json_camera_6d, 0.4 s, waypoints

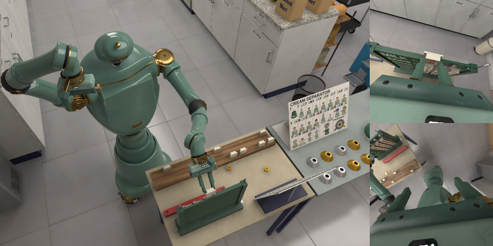R -351 -63 971, 3 65 76, -99 12 -7, 110. L 99 276 1155, 28 95 15, -92 31 -24, 31. Base. Camera 1364, 0 -61 -79
{"right": {"position": [-0.351, -0.063, 0.971], "rotation": [0.132, 0.755, -0.643, -0.991, 0.117, -0.066], "gripper": 0.110}, "left": {"position": [0.099, 0.276, 1.155], "rotation": [0.270, 0.071, -0.960, -0.921, 0.309, -0.236], "gripper": 0.031}, "base": [0.000, 0.000, 0.000]}

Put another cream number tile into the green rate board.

{"right": {"position": [-0.351, -0.063, 0.971], "rotation": [0.133, 0.755, -0.643, -0.991, 0.117, -0.067], "gripper": 0.110}, "left": {"position": [0.099, 0.285, 1.166], "rotation": [0.269, 0.072, -0.960, -0.921, 0.309, -0.235], "gripper": 0.020}, "base": [0.000, 0.000, 0.000]}
